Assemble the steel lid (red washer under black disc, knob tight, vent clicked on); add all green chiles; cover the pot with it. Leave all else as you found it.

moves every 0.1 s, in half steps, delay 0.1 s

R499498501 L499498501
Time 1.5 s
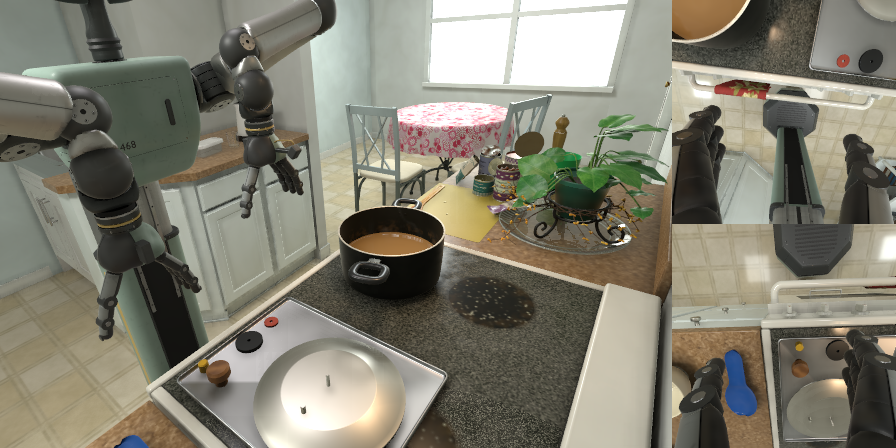C527 R413598377500600500558500581126t500425645i523574647m500574647r477574647e352497347 L456582447501600500442500418126t500576645i523426647m500426647r477426647e485490511

E510499
E535496
E568492
L498500504 E595489
E607487
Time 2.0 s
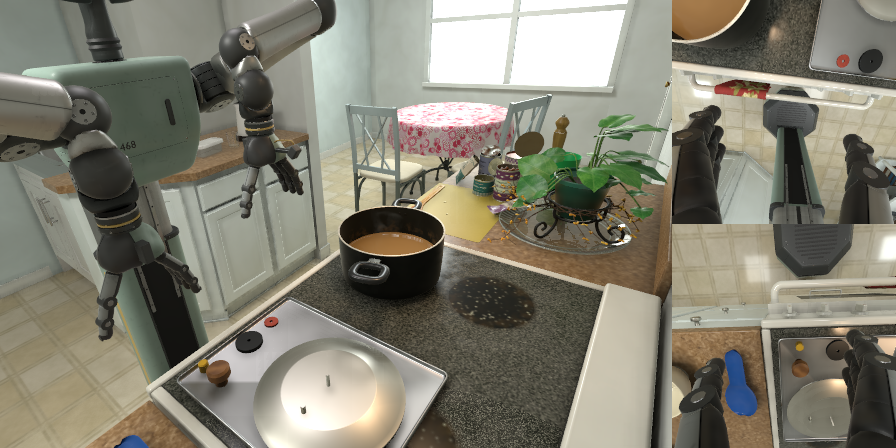C527 R413598376499600501558500581126t500425645i523574647m500574647r477574647e352497347 L456582446501600500442500418126t500576645i523426647m500426647r477426647e485490511

E599488
E571492
hold
hold
hold
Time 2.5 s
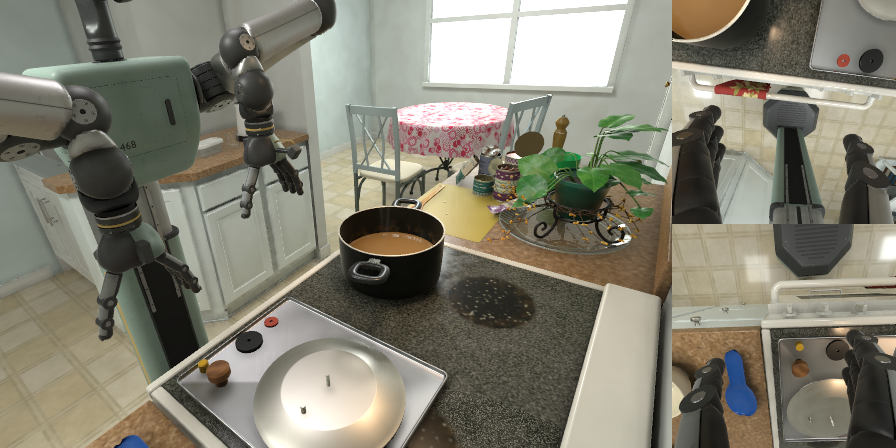C527 R413598377499600501558500581126t500425645i523574647m500574647r477574647e352497347 L456582447501600500442500418126t500576645i523426647m500426647r477426647e485490511

hold
hold
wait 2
B501505504
B504516513
B508531525
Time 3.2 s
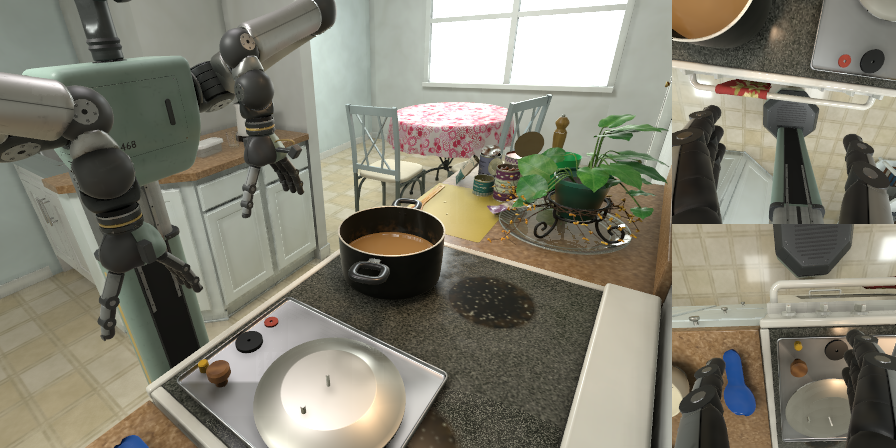C527 R414598377500600501557499582126t500425645i523574647m500574647r477574647e353497348 L457582448501600500443501418126t500576645i523426647m500426647r477426647e486490512

B510544536
B511552542
B512552542
B511547538
B508535528
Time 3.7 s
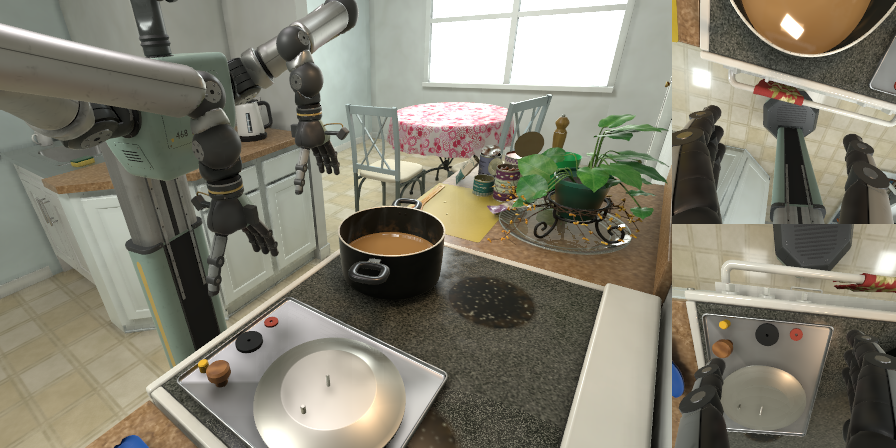C527 R450598406499600500545501589126t500425645i523574647m500574647r477574647e389497364 L482582481500600499455499411126t500576645i523426647m500426647r477426647e498490546

B504521517
hold
hold
L496498494
R502500504
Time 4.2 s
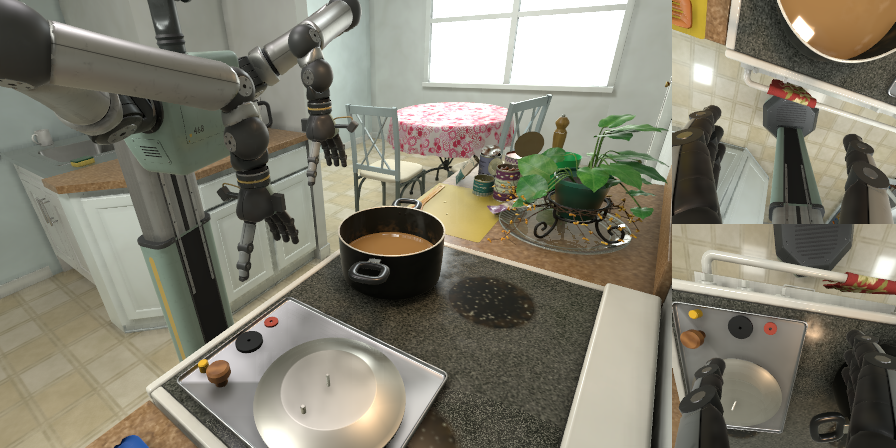C527 R456598412500600501542500591126t500425645i523574647m500574647r477574647e401498372 L485582489501600500459500409126t500576645i523426647m500426647r477426647e502490558

hold
hold
hold
hold
hold
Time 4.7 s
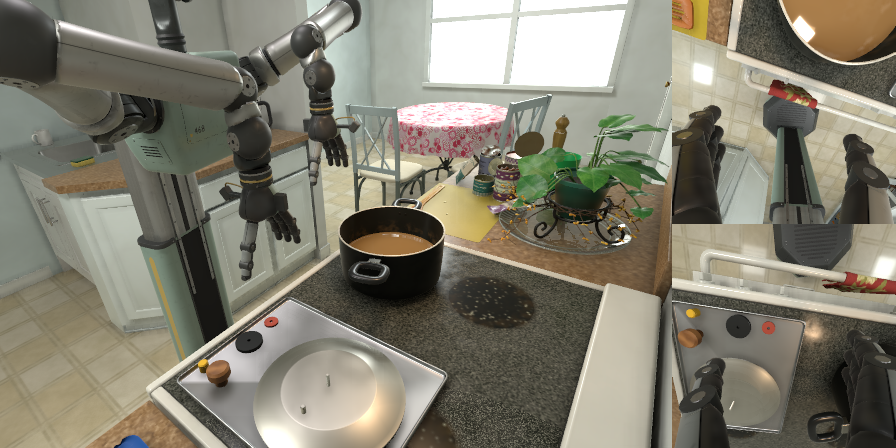C527 R457598414499600500542500591126t500425645i523574647m500574647r477574647e402497373 L486582490500600500459500409126t500576645i523426647m500426647r477426647e502490559

hold
E493501
E471504
E441508
E419511
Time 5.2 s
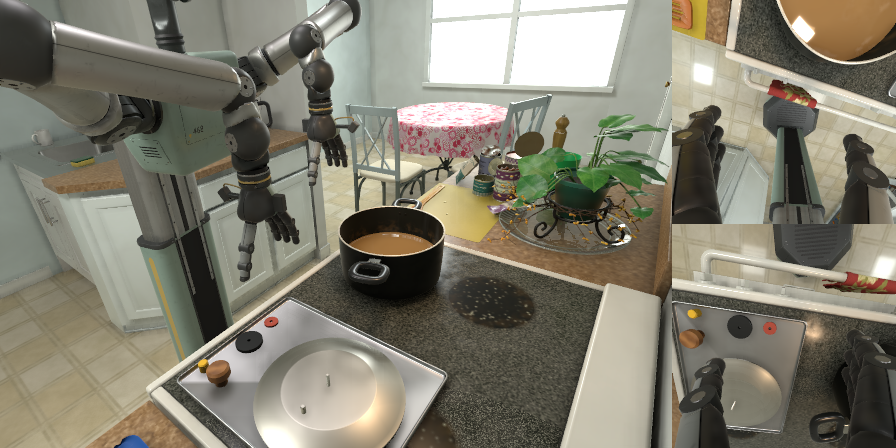C527 R457598413499600500542500591126t500425645i523574647m500574647r477574647e402497373 L486582490501600500459500409126t500576645i523426647m500426647r477426647e502490559

E416511
E436509
hold
hold
hold
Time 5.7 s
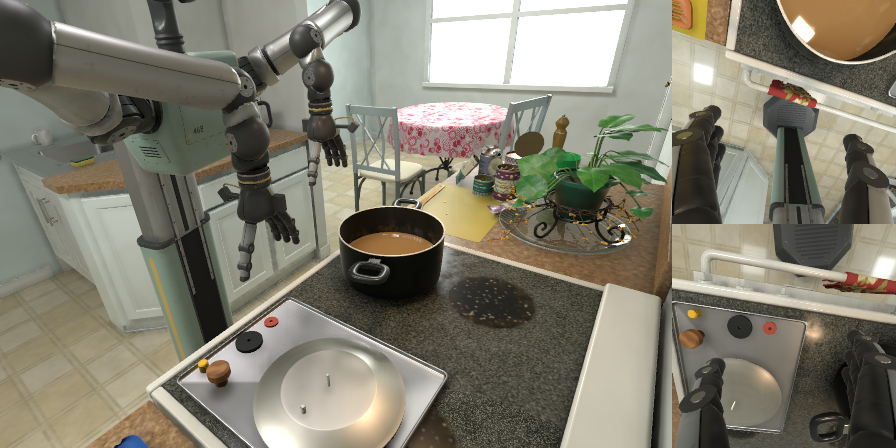C527 R457598413499600500542500591126t500425645i523574647m500574647r477574647e402497373 L486582490501600500459500409126t500576645i523426647m500426647r477426647e502490559

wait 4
Ri500503499r500503499
Ri500511495r500511495
Ri500517491r500517491
Ri500519489r500519489
Ri500517489r500517489
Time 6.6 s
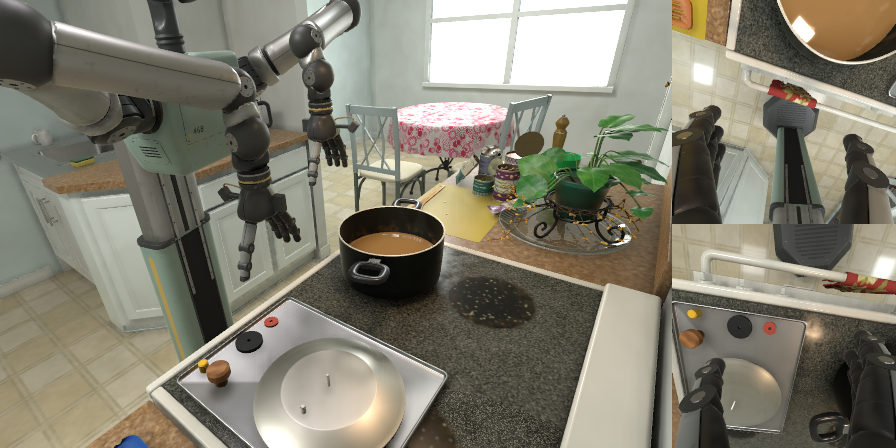C527 R457598413499600500542500591126t500425645i523582643m500574647r477582643e402497373 L486582490501600500459500409126t500576645i523426647m500426647r477426647e502490559

Ri500512491r500512491
Ri500509493r500509493
hold
hold
R495498489t500504500m500496500
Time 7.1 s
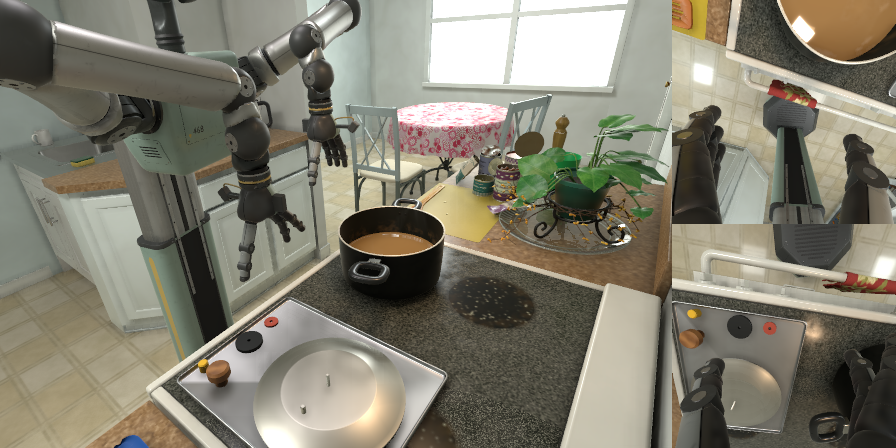C527 R457598413499600500542500591126t500424645i523602630m500574647r477602630e402497373 L486582490501600500459500409126t500576645i523426647m500426647r477426647e502490559

R489496470t500507500m500493500
R486518464499500498500t500510500m500490500
R491556474t500511500m500490500
R494578485t500510500m500490500
R499574492t500508500m500489500
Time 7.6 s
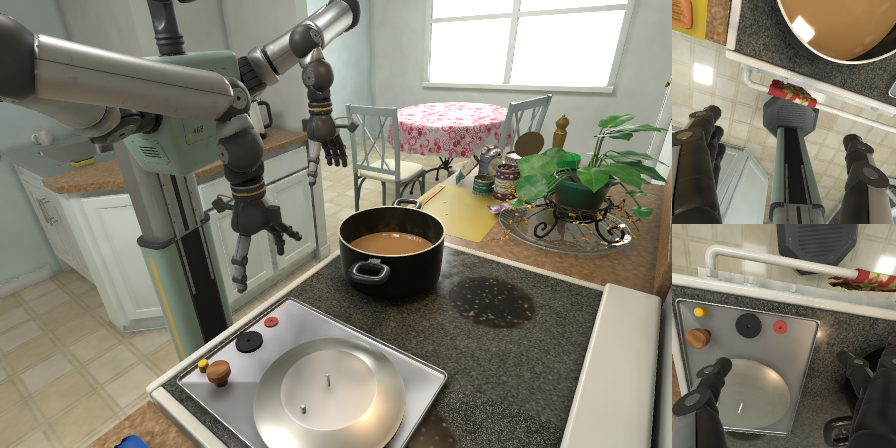C527 R455604407500600500542500591111t500434645i523603629m500563647r477603629e398502370 L485582490501600500459500409126t500576645i523426647m500426647r477426647e502490559

R498562496t500506499m500489499e513550490
R497548499t500506499m500489499e510538493
R496530500t500506500m500489500e507522497
Rt500507500m500489500
R498500501t500508500m500489501
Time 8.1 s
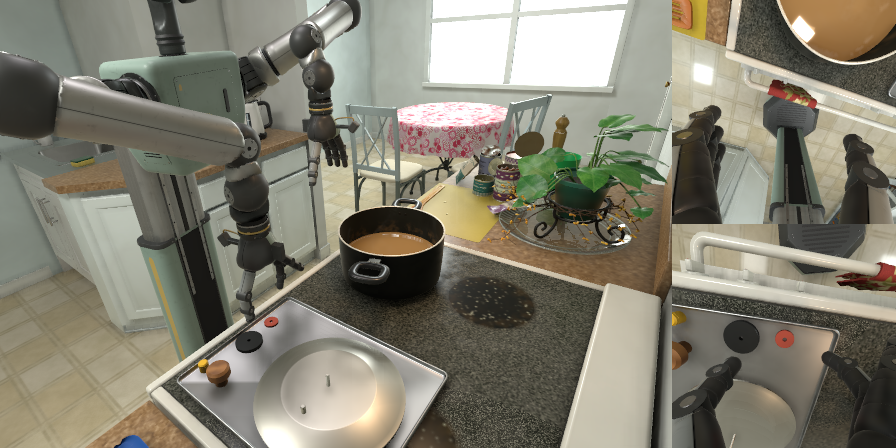C527 R454619405500600500542500591086t500444645i523603629m500547646r477603629e402512368 L486582490501600500459500409126t500576645i523426647m500426647r477426647e502490559

Rt500509500m500488500
Rt500509500m500488500
Rt500509500m500488500
R497498503t500509500m500495500
R498496505t500509500m500495500
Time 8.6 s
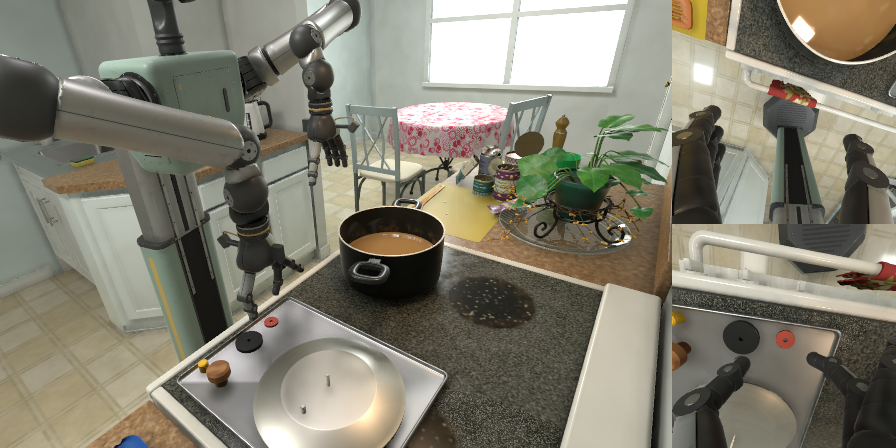C527 R454620405500600500542500591058t500454645i523603629m500531647r477603629e401512368 L486582490501600500459500409126t500576645i523426647m500426647r477426647e502490559

Rt500510500
Rt500511500
Rt500504500
Rt500503499i500499501m500493498r500499501
R499504503t500502500i500499500m500500499r500499500
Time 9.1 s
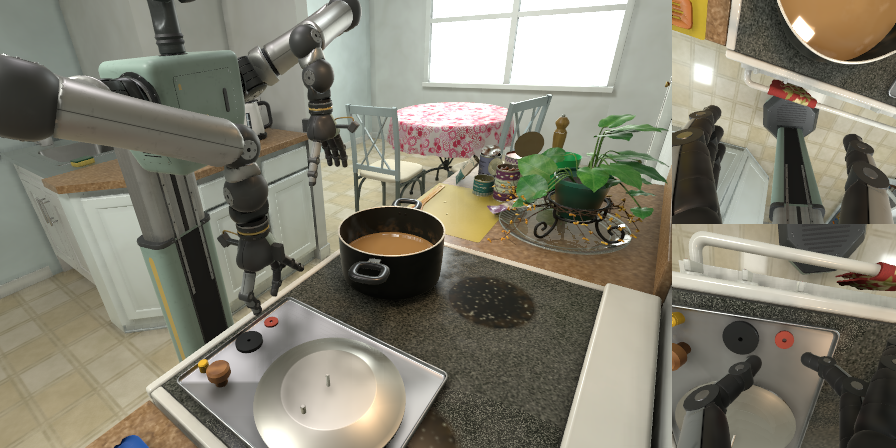C527 R454619405500600500542500591041t500467645i523603629m500526647r477603629e401512368 L486582490501600500459500409126t500576645i523426647m500426647r477426647e502490559

R500522504t500505499m500501500e511524500
R498540505t500504499m500498500e512540497
R499546503t500501500i500503498m500502501r500503498
R499540503t500501500m500500501
R499530503t500502501m500503501
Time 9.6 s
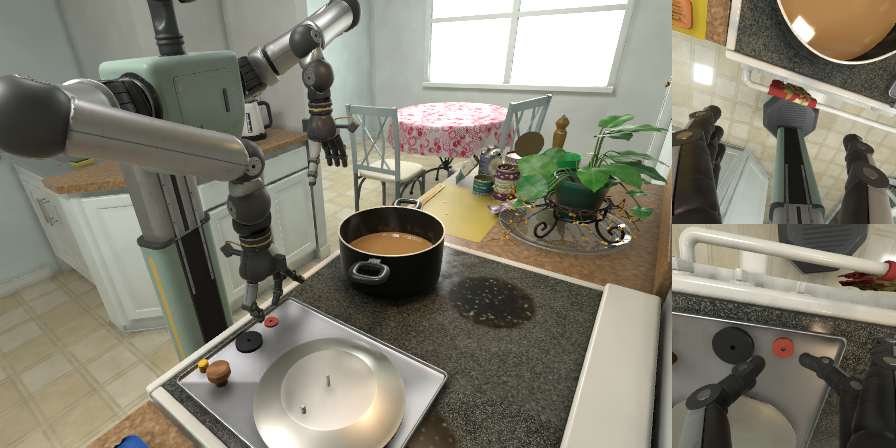C527 R454627406500600500542500591035t500470644i523599633m500523646r477599633e403518367 L486582490501600500459500409126t500576645i523426647m500426647r477426647e502490559

R499520503t500502500e504522498
Rm500501500e502514499
hold
hold
Rm500499500
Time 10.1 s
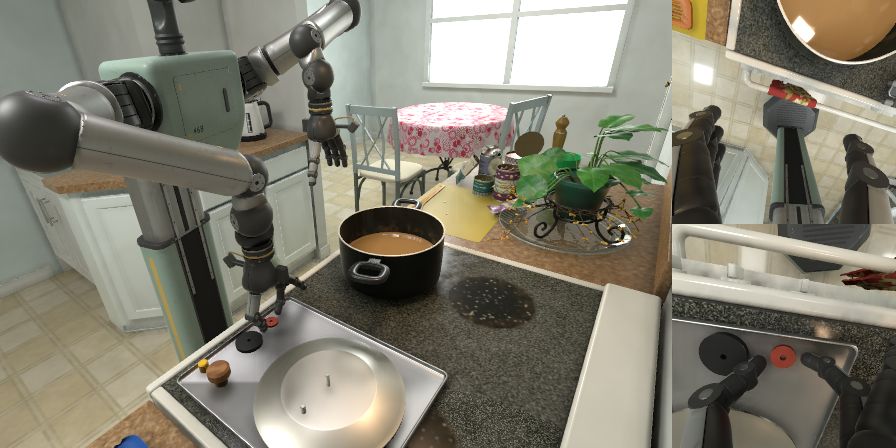C527 R455632406500600500542500591036t500472645i523602629m500526647r477603629e404522367 L486582490501600500459500409126t500576645i523426647m500426647r477426647e502490559

Rt500504500m500495500
Rt500505500m500494500
Rm500494500
Rt500505500m500494500
Rt500505500m500494500
Rm500494500
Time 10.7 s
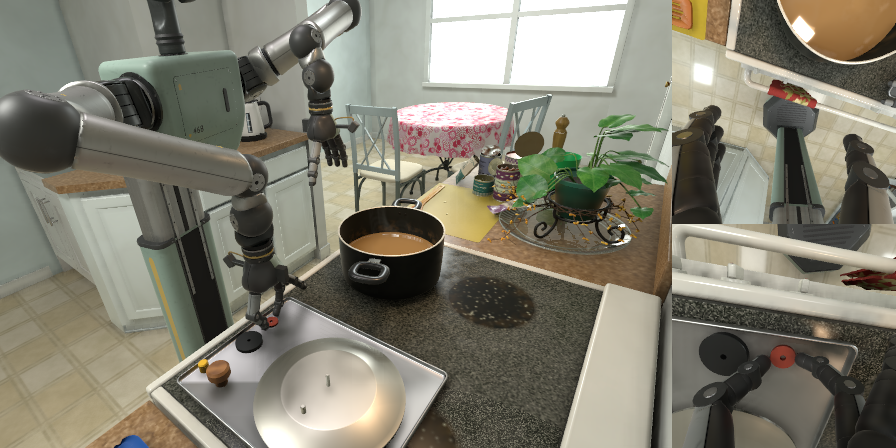C527 R455632406500600500542500591024t500477645i523603629m500519647r477603629e404522367 L486582490501600500459500409126t500576645i523426647m500426647r477426647e502490559

Rt500504500m500494499
Rt500505500m500497499
Rm500500499
Rt500505500m500501500
Rt500505500
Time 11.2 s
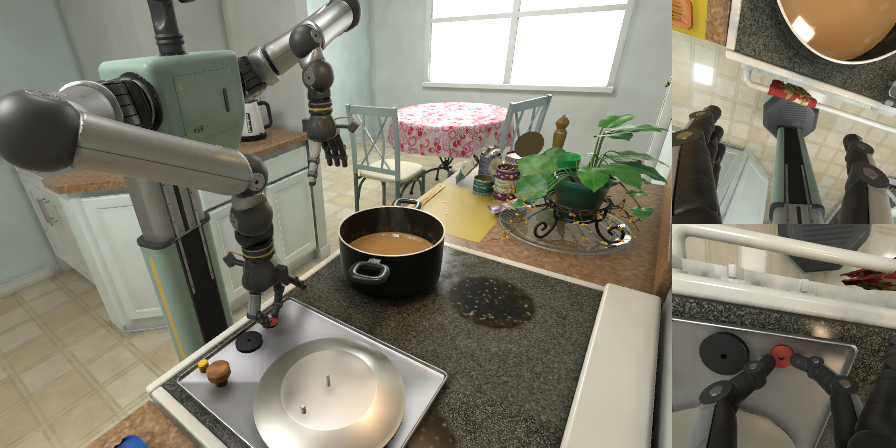C527 R455632406500600500542500591014t500483645i523603629m500514646r477603629e404522367 L486582490501600500459500409126t500576645i523426647m500426647r477426647e502490559

Rt500505500
Rt500504500
Rt500501500m500499500
Rt500503499i500498502m500494498r500498502
Rt500506497i500494505m500489496r500494505
Rt500508497m500487495
Ri500494505r500494505
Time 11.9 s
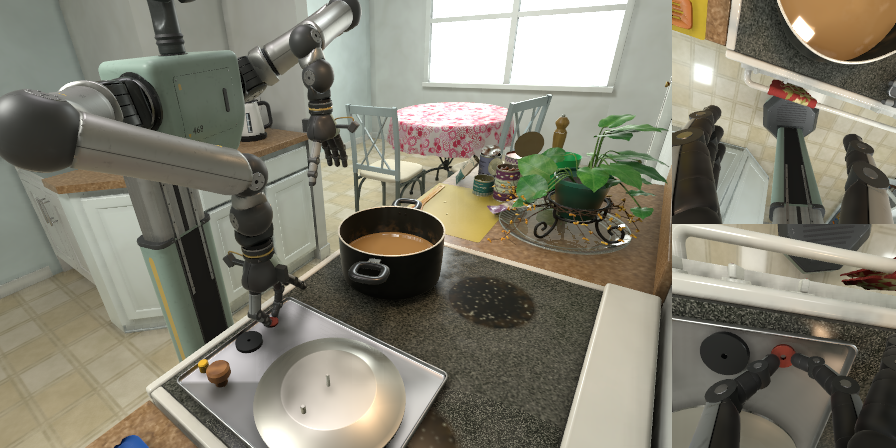C527 R455631406500600500542500591011t500486645i523601631m500515647r477601631e404522367 L486582490501600500459500409126t500576645i523426647m500426647r477426647e502490559

Ri500494505r500494505
Ri500494505r500494505
Ri500493505r500493505
hold
hold
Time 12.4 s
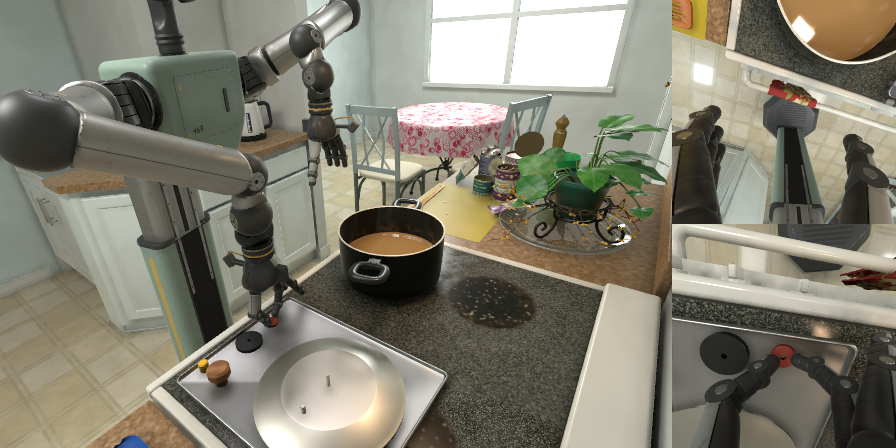C527 R455631406500600500542500591011t500486645i523592638m500515646r477592638e404522367 L486582490501600500459500409126t500576645i523426647m500426647r477426647e502490559

Ri500497502r500497502
R499494503
R499474503
R498444501
R511432484
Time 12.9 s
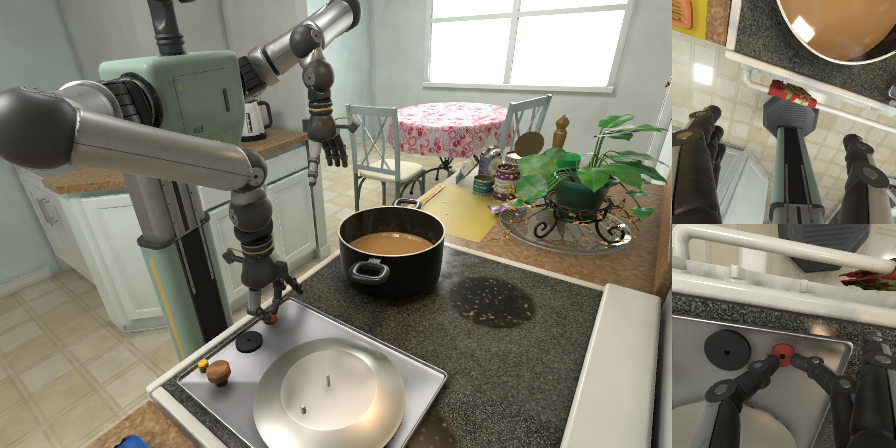C527 R455628406500600500541500591009t500487645i523587641m500514646r477587641e404521367 L486582490501600500459500409126t500576645i523426647m500426647r477426647e502490559

R529438457
R544454432
R556472418
R559482415e524490509
R559484415e532490512
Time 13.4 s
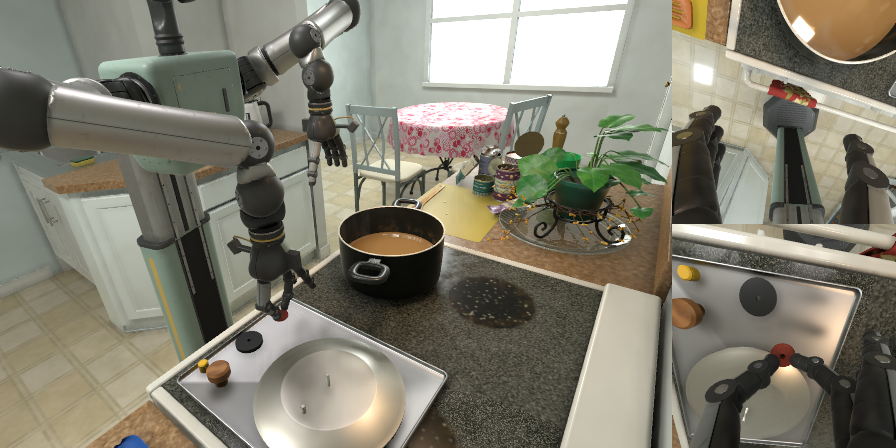C527 R465615390500600501542499591009t500486645i523587641m500514646r477587641e401515367 L486582490501600500459500409126t500576645i523426647m500426647r477426647e502490559

R559482415e538488516
R554482419
R547484429
R543490439
R534494452
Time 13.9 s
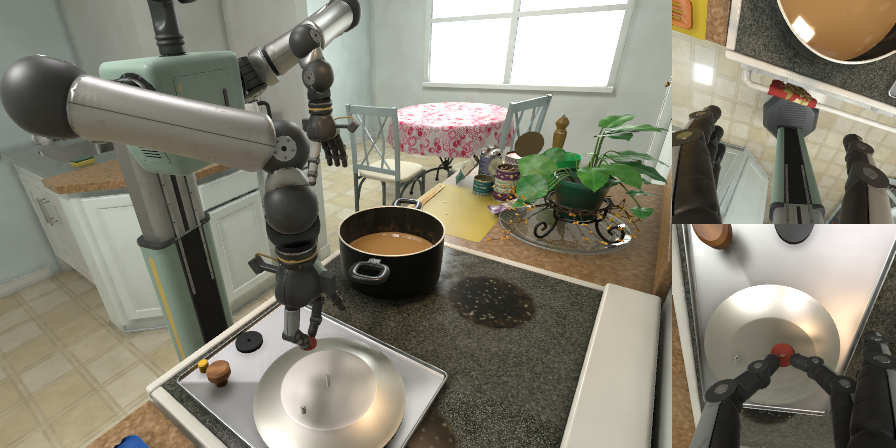C527 R480612367500600501542499591009t500486645i523587641m500514646r477587641e410513371 L486582490501600500459500409126t500576645i523426647m500426647r477426647e502490559

R525498463
R514500478
R504498494
hold
hold
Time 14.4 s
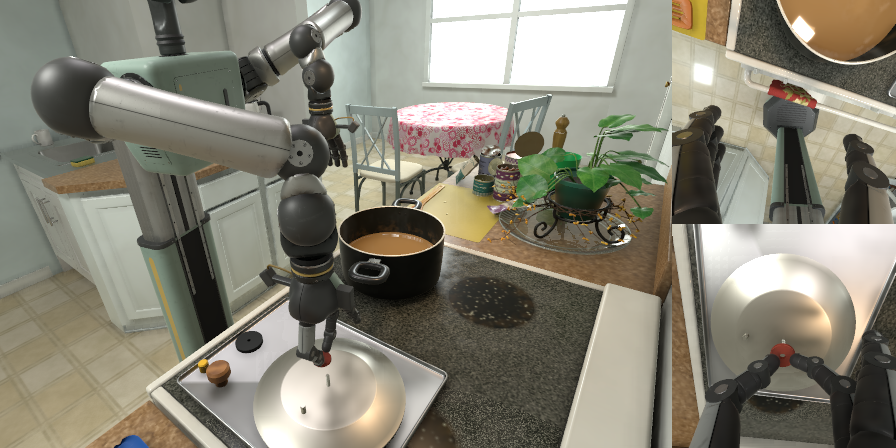C527 R485612360500600500541500591009t500486645i523587641m500514646r477587641e416514373 L486582490501600500459500409126t500576645i523426647m500426647r477426647e502490559

R499498503
R501506502
R503514501
R503518501
R503516501
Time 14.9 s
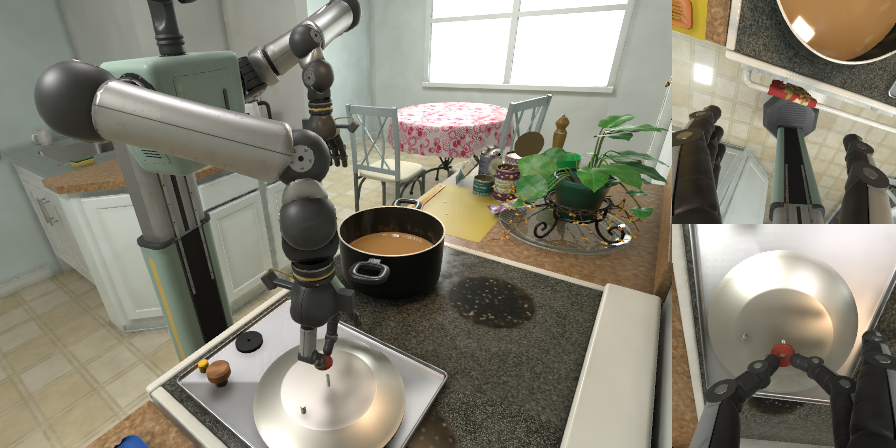C527 R486614360500600500542500591009t500486645i523587641m500514646r477587641e417515374 L486582490501600500459500409126t500576645i523426647m500426647r477426647e502490559

R503514501
R503510501
R501508502
R499508503
R499510503
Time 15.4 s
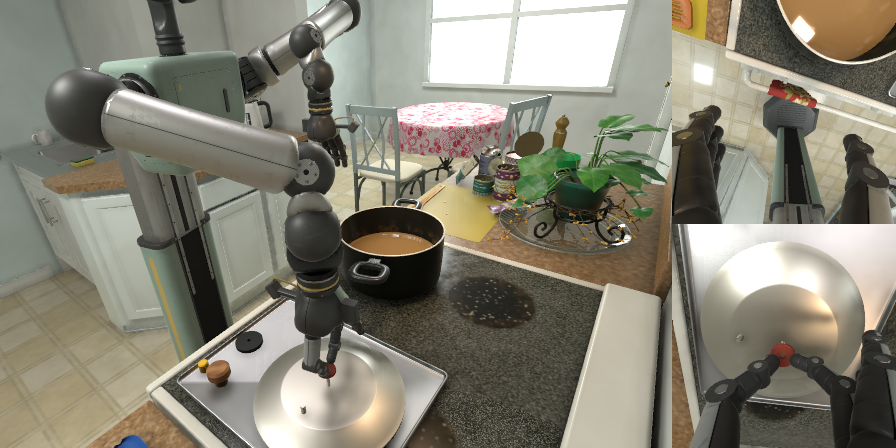C527 R487618359500600500542500591009t500486645i523587641m500514646r477587641e419517374 L486582490501600500459500409126t500576645i523426647m500426647r477426647e502490559

R499510503
R497512503
R497516503
R497518503
R499518503
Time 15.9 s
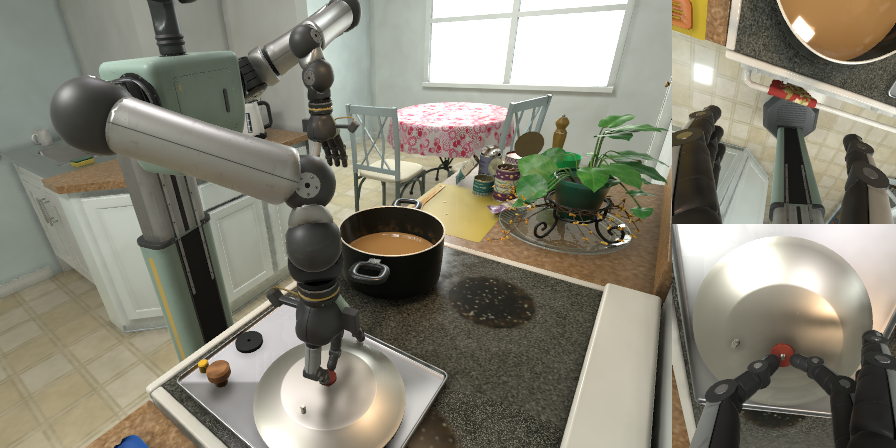C527 R487622359500600500542500591009t500486645i523587641m500514646r477587641e419520374 L486582490501600500459500409126t500576645i523426647m500426647r477426647e502490559

R499514503
R499508503
hold
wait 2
Rt500506497i500502499m500490496r500502499
Rt500498499i500507495m500499499r500507495
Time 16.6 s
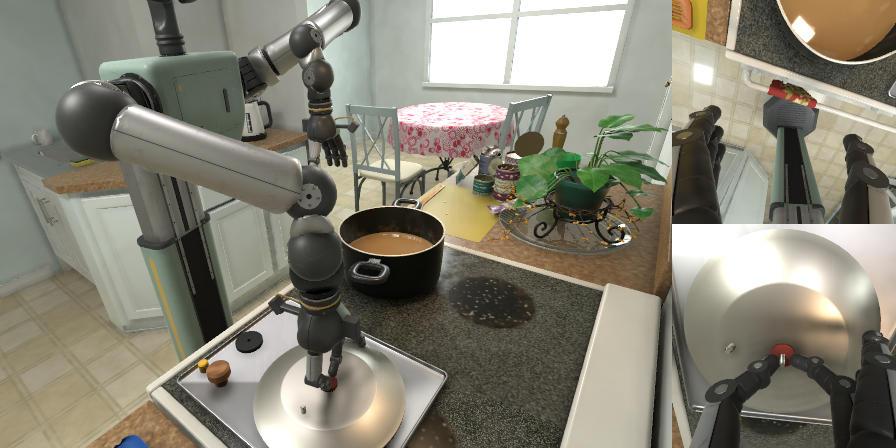C527 R487625359500600500542500591009t500486645i523587641m500514646r477587641e420522374 L486582490501600500459500409126t500576645i523426647m500426647r477426647e502490559

R497494503t500489500i500513490m500509500r500513490
R497492503t500486500i500511491m500512501r500511491
R498482501i500511491m500512501r500511491
R498472501
R497468503
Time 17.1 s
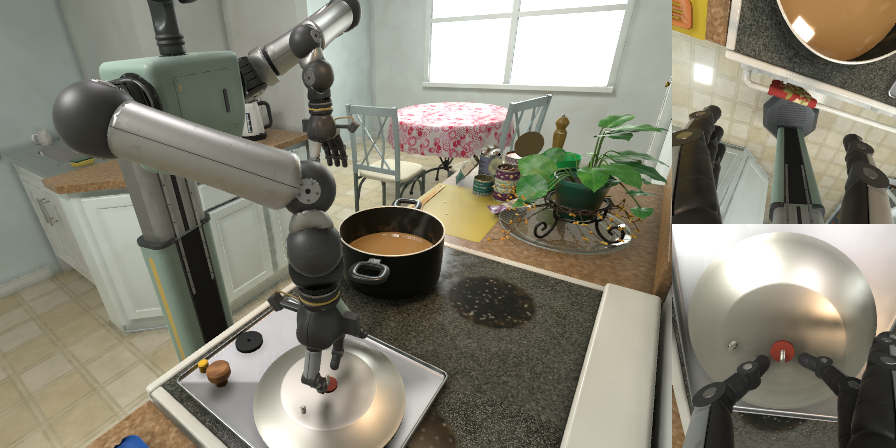C527 R487623359500600500542500591032t500474645i523597634m500524647r477597634e420521374 L486582490501600500459500409126t500576645i523426647m500426647r477426647e502490559

R497472503
R497484503i500504496r500504496
hold
R499498503
Ri500503498r500503498
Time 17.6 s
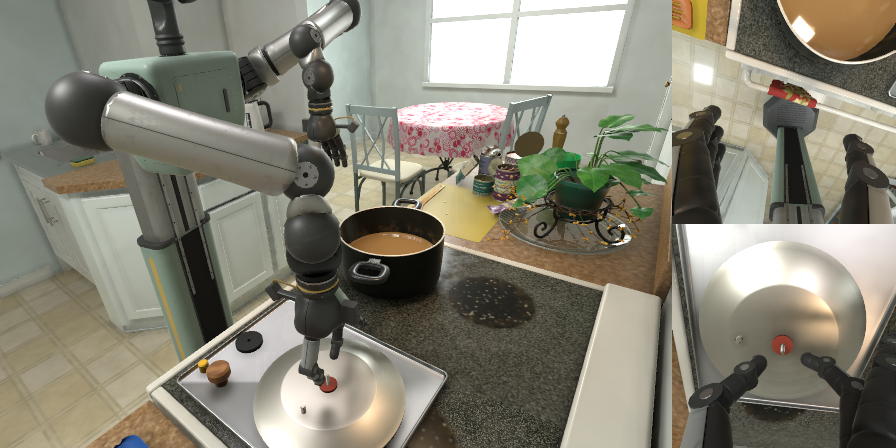C527 R487618359500600500542500591036t500472645i523600632m500526647r477600632e418518374 L486582490501600500459500409126t500576645i523426647m500426647r477426647e502490559

R495496504t500498500m500502500e506496504
R478492519t500495500i500503497m500505500r500503497e484486494
R454486535500498500500t500492500m500508500
R434484549500496500500t500492500i500501499m500507500r500501499
R423486558500496500500m500505500
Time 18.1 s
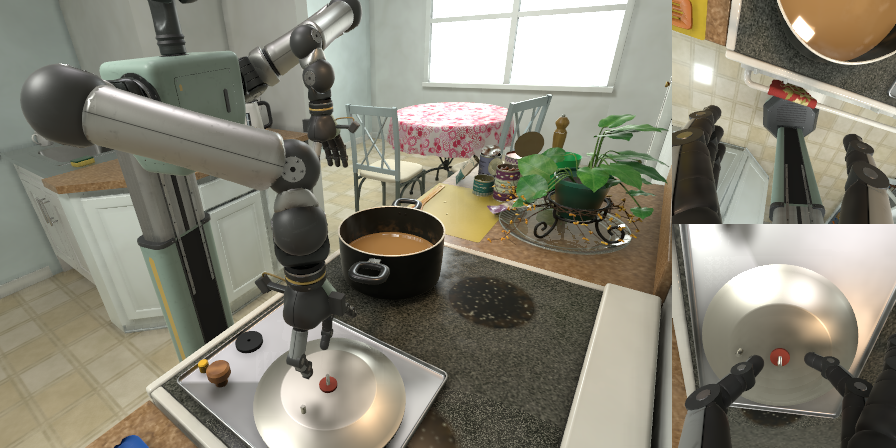C527 R480617364500600500541500591046t500468645i523603629m500531647r477603629e413516372 L486582490500600500459500409126t500576645i523426647m500426647r477426647e502490559

R419496564500496500500t500497500
R419506564500496500500
R421510563500496500500e448502486
R424510560501496502500e453506488
R432508554501496502500e461510491
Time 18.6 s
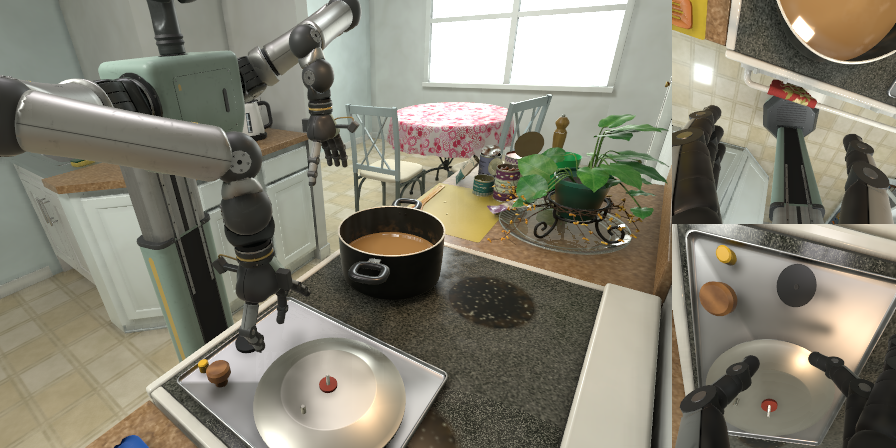C527 R459617381501600499537500593053t500464645i523603629m500535647r477603629e394516365 L486582490501600500459500409126t500576645i523426647m500426647r477426647e502490559

R440508548501496502500e465510491
R452506539e479508496
R465504529500498500500e481504495
R479502518
R492500508
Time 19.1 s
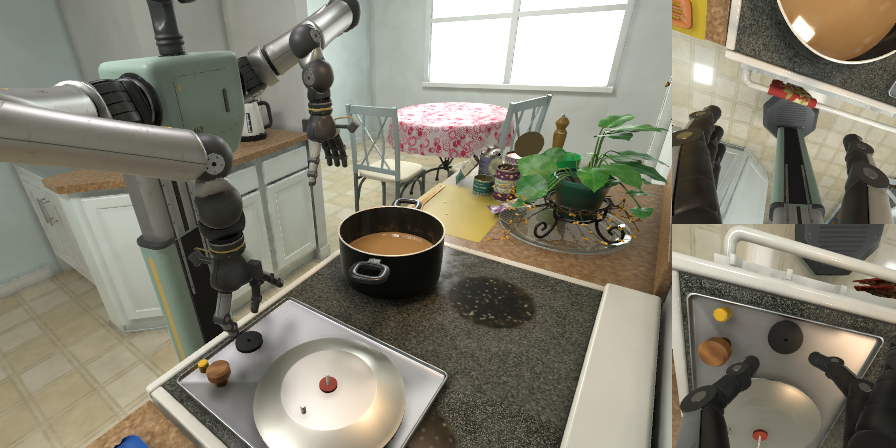C527 R446619391501600499534500594053t500464645i523603629m500535647r477603629e385518363 L486582490501600500459500409126t500576645i523426647m500426647r477426647e502490559

hold
hold
R502518504
R502538505
R501542506
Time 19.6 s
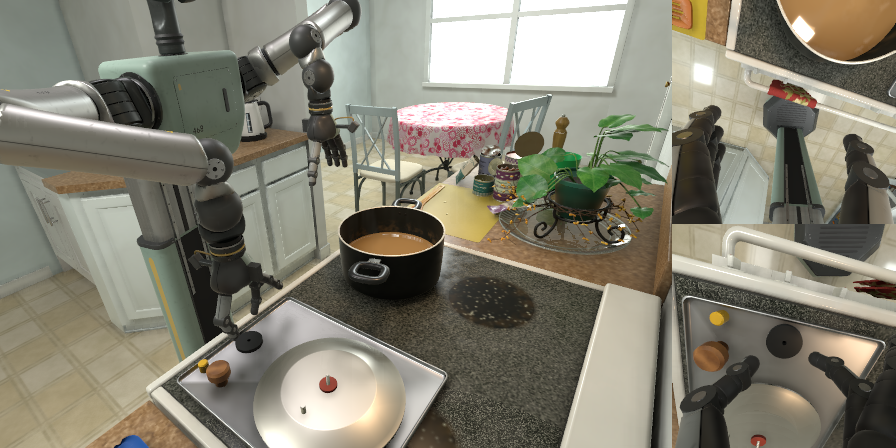C527 R446623391500600500534500594053t500464645i523603629m500535647r477603629e385519363 L485582490501600500459500409126t500576645i523426647m500426647r477426647e502490559

R499536503
R499528503e505520498
R498520501e504522498
Re499514498
R499500503
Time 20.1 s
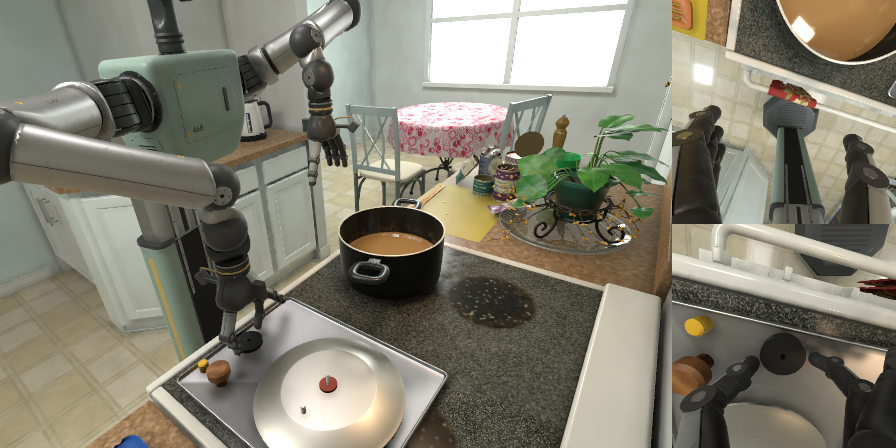C527 R446631392500600500534500594053t500464645i523603629m500535647r477603629e388524363 L486582490501600500459500409126t500576645i523426647m500426647r477426647e502490559

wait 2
Rt500503500m500496500
Rt500505500m500495500
Rm500495500
Rt500505500m500495500
Rt500505500m500495500
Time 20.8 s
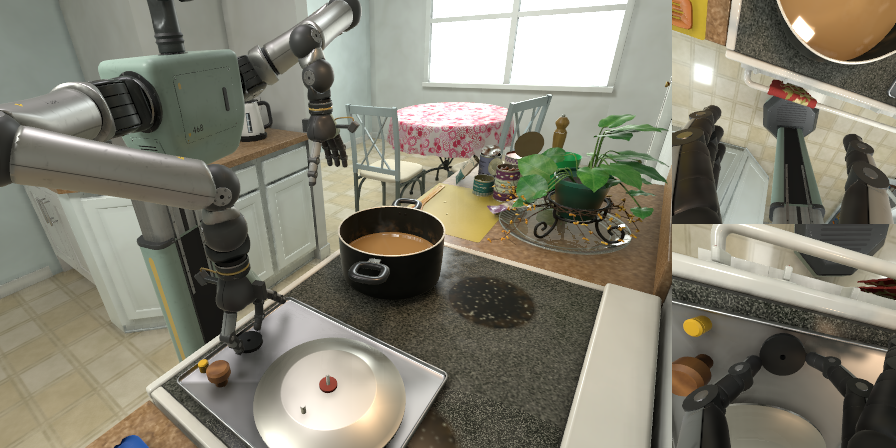C527 R446631392500600500534500594046t500467645i523603629m500531647r477603629e388525363 L486582490501600500459500409126t500576645i523426647m500426647r477426647e502490559

Rt500505500m500495500
Rt500505500m500495500
Rt500505500m500499500
Rt500505500
Rt500505500m500501500
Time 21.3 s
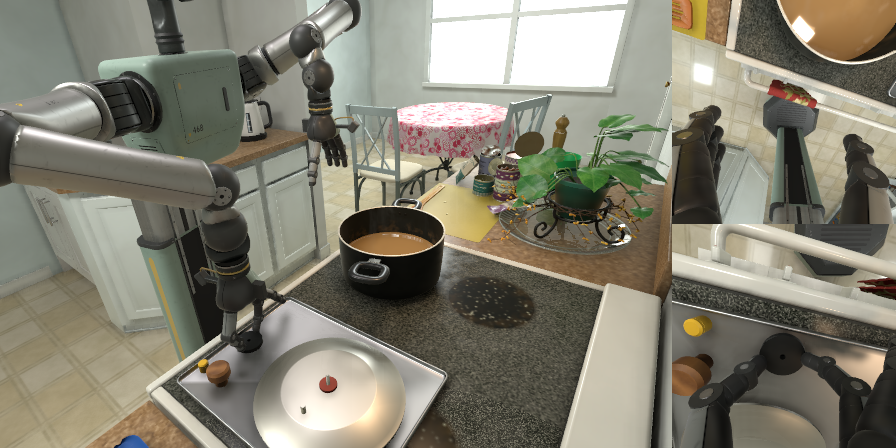C527 R446631392500600500534500594036t500473645i523603629m500526647r477603629e388525363 L486582490501600500459500409126t500576645i523426647m500426647r477426647e502490559

Rt500505500
Rt500505500
Rt500505500
Rt500502499i500499501m500495499r500499501
Rt500505498i500496504m500489497r500496504
Rt500508497i500494505m500484496r500494505
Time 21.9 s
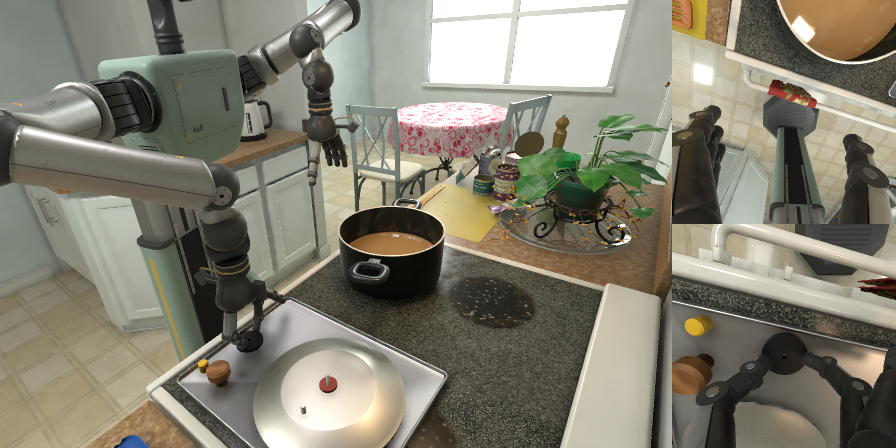C527 R446631391500600499534500594031t500478645i523603629m500527647r477603629e388525363 L486582490501600500459500409126t500576645i523426647m500426647r477426647e502490559

Rt500509497i500494505m500484496r500494505
Ri500494505r500494505
Ri500494505r500494505
Ri500493505r500493505
hold
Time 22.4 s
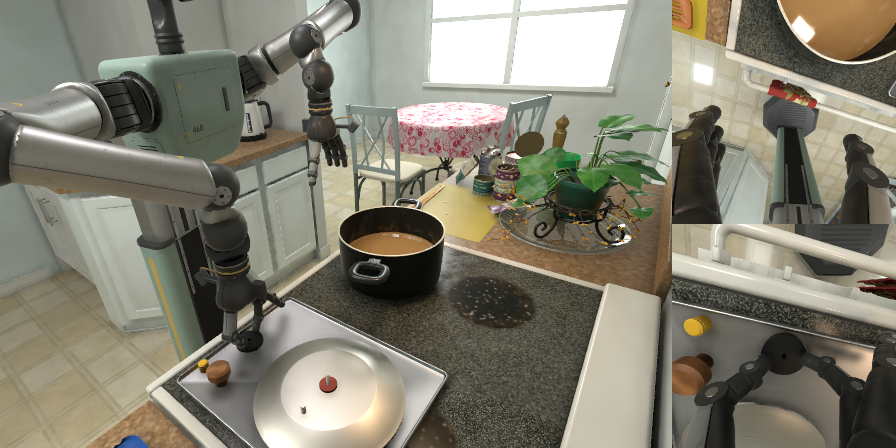C527 R446631392500600500534500594030t500478645i523595635m500526647r477595635e388525363 L486582490501600500459500409126t500576645i523426647m500426647r477426647e502490559

hold
R499496503i500495503r500495503
R499476503
R499448503i500495503r500495503
R512436493
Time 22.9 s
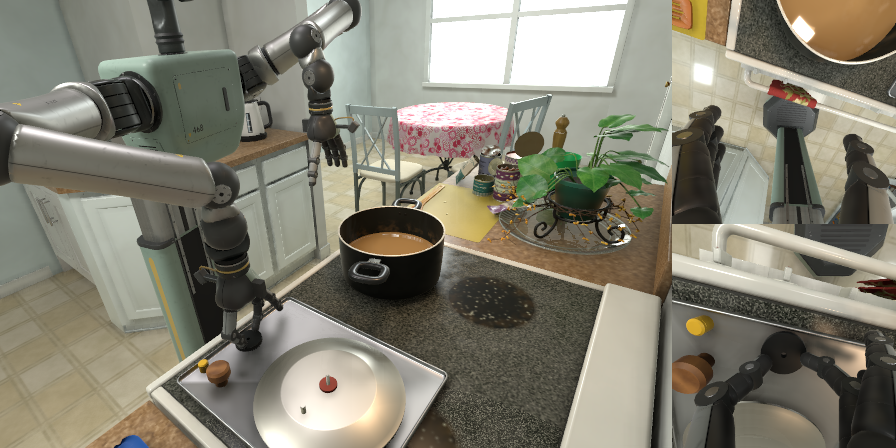C527 R446629392500600500534500594030t500478645i523587641m500525647r477587641e387524363 L486582490501600500459500409126t500576645i523426647m500426647r477426647e502490559

R536440473i500497502m500485495r500497502
R560454454e534474507
R573474443501500502500e553480511
R578488439i500500499r500500499e561484515
R580490438
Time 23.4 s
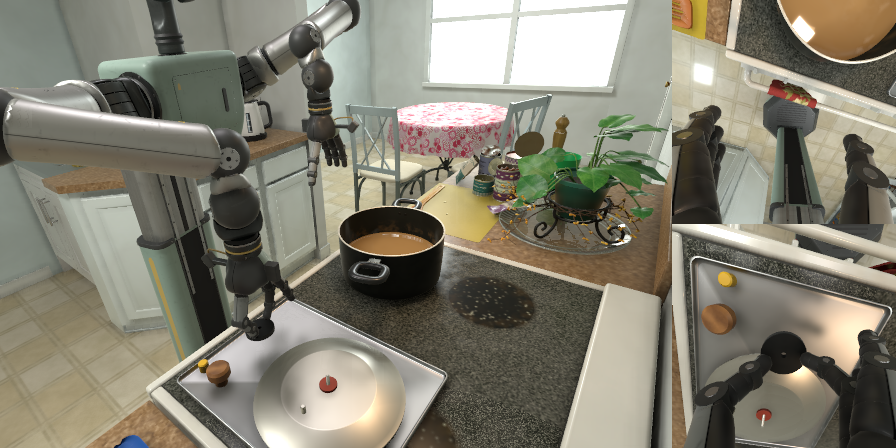C527 R457616382500600500534500594030t500478645i523583643m500525647r477583643e392518364 L485582490501600500459500409126t500576645i523426647m500426647r477426647e502490559

R578488439
R573490442i500496502r500496502
R566492447
R558498457
R545506467
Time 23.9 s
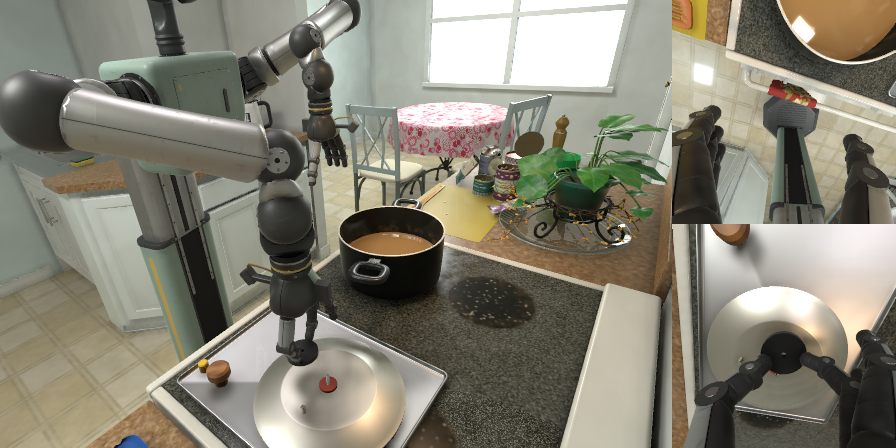C527 R478614365499600501534500594030t500478645i523581644m500525647r477581644e409517370 L486582490501600500459500409126t500576645i523426647m500426647r477426647e502490559

R533512475
R518510486
hold
R498498501
hold
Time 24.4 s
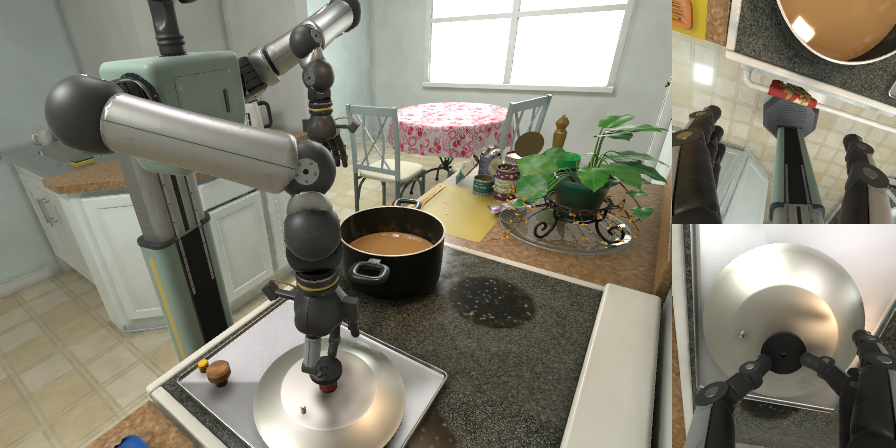C527 R487617359500600500534500594030t500478645i523579645m500525647r477579645e418519374 L486582490501600500459500409126t500576645i523426647m500426647r477426647e502490559

hold
R502500504
hold
R502500504
R499500503
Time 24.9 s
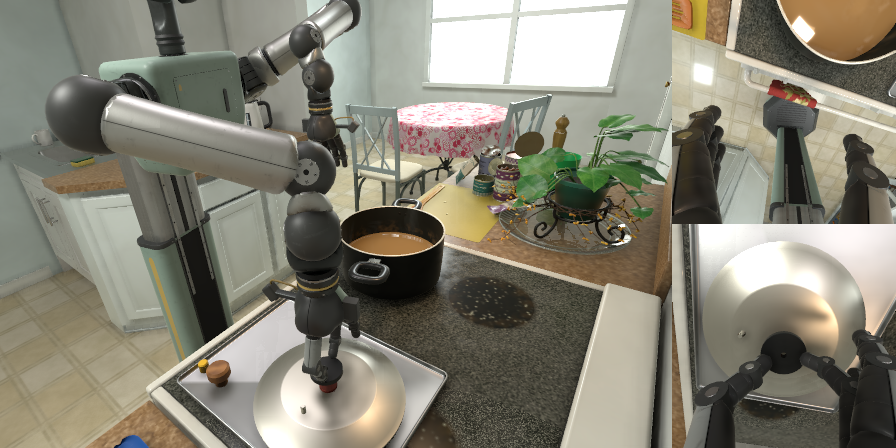C527 R487617359500600500534500594030t500478645i523579645m500525647r477579645e418519374 L486582490501600500459500409126t500576645i523426647m500426647r477426647e502490559

R499504503
R497510503
R497514503
R499514503
R499512503
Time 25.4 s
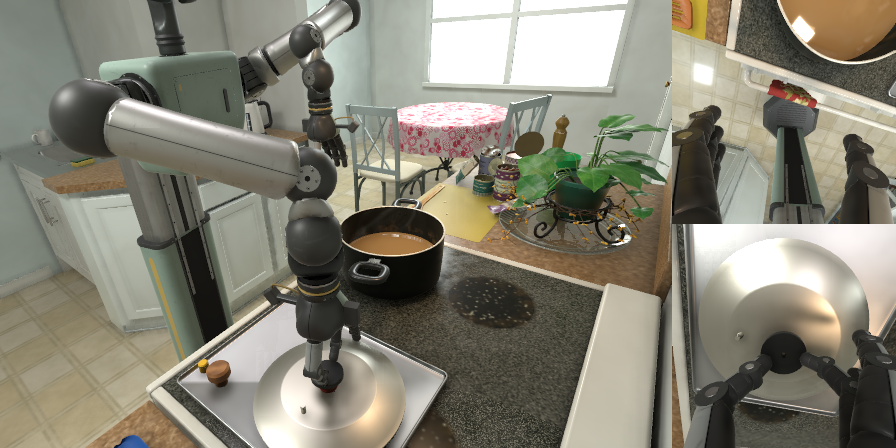C527 R487620359500600500534500594030t500478645i523579645m500525647r477579645e419521374 L486582490501600500459500409126t500576645i523426647m500426647r477426647e502490559

R499510503
R499508503
R497506503
hold
hold
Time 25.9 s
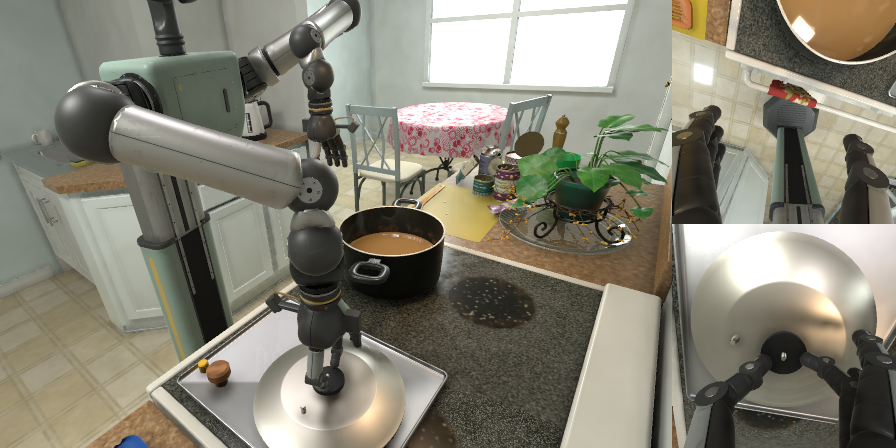C527 R487623359500600500534500594030t500478645i523579645m500525647r477579645e420522374 L486582490501600500459500409126t500576645i523426647m500426647r477426647e502490559

hold
R499496503t500507497i500501499m500487496r500501499
Rt500500499i500511494m500495498r500511494
R499494503t500491500i500518489m500504500r500518489
R497492503t500488500i500518488m500508500r500518488
R497480503i500513491m500510500r500513491e507486506
